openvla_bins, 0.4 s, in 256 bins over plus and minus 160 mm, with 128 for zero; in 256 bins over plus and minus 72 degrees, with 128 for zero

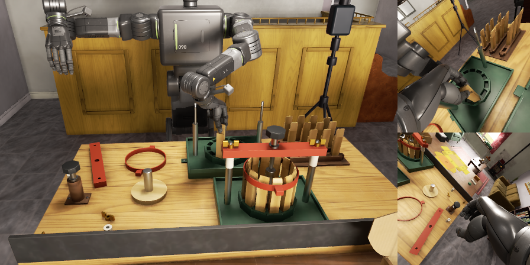R -439 -217 1051, 0 88 47, 32 44 -84, 30, tips 15 24 124, 21 69 125, 4 69 125, -12 70 122, -28 72 109. L 81 -17 1118, 17 90 39, -43 43 -80, 4, tips 15 -37 124, 24 -56 125, 7 -56 126, -10 -43 56, -22 -42 51. Base. Camera 674, 0 -89 -46

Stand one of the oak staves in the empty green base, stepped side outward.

128 128 128 128 128 128 79 128 128 128 128 128 128 128 128 128 128 128 128 128 128 128 128 129 130 128 128 128 0 128 128 128 128 128 128 128 128 128 128 128 128 128 128 128 128 128 128
